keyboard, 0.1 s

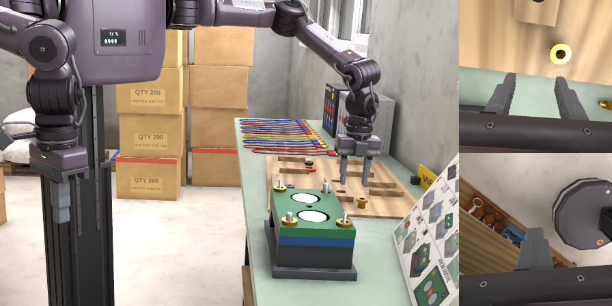R -274 324 777, 0 100 0, -73 0 68, 0. L 348 395 1255, 0 100 0, 100 0 0, 48. Base. Camera 491, 1 26 97, 100 -3 0

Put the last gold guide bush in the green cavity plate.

L> d10 f6 w6
